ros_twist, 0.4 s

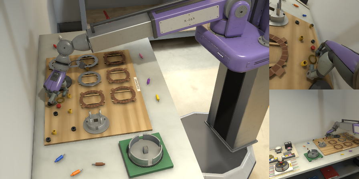R 824 -84 871, 0 1 -100, 79 61 1, 24, tips 16 18 106, 16 78 105, 6 36 87, -9 31 78, -18 32 71. Base. Camera 977 974 1847, -32 -67 -67, -90 43 0

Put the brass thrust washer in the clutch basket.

twist: {linear: {x: -0.002, y: -0.002, z: -0.007}, angular: {x: 0.00, y: 0.00, z: 0.00}}
gripper: {position: 0.024}
thumb: {thumb_x: 0.000, thumb_y: 0.000, thumb_z: 0.000}
index: {index_x: 0.000, index_y: 0.000, index_z: 0.000}
middle: {middle_x: 0.000, middle_y: 0.000, middle_z: 0.000}
ring: {ring_x: 0.000, ring_y: 0.000, ring_z: 0.000}
little: {little_x: 0.000, little_y: 0.000, little_z: 0.000}
cmd_vel: {linear: {x: 0.000, y: 0.000}, angular: {z: 0.000}}
